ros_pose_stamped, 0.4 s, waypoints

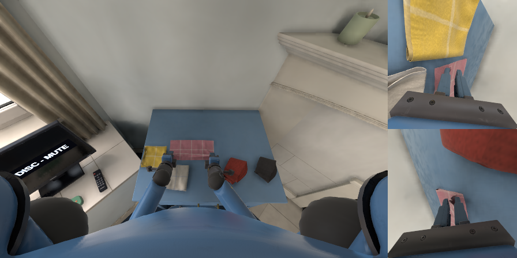R 433 -106 205, 78 -4 -63, -62 3 -78, 15. L 443 135 205, 78 -3 -63, 63 -2 78, 15. Base. Head 0 56. Camera 101 0 987, 56 0 -83, 0 -100 0
right_pose: {position: {x: 0.4327, y: -0.1065, z: 0.2052}, orientation: {x: -0.621, y: 0.653, z: -0.313, w: 0.299}}
right_gripper: {position: 0.0148}
left_pose: {position: {x: 0.4430, y: 0.1349, z: 0.2049}, orientation: {x: 0.650, y: 0.626, z: 0.298, w: 0.311}}
left_gripper: {position: 0.0150}
base: {forward: 0.0000, left: 0.0000, turn_left: 0.000}
head: {pan: 0.000, tilt: 0.981}

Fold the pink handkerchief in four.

right_pose: {position: {x: 0.4139, y: -0.1057, z: 0.2116}, orientation: {x: -0.626, y: 0.660, z: -0.299, w: 0.288}}
left_pose: {position: {x: 0.4231, y: 0.1348, z: 0.2115}, orientation: {x: 0.657, y: 0.631, z: 0.289, w: 0.296}}
base: {forward: 0.0001, left: 0.0000, turn_left: 0.000}
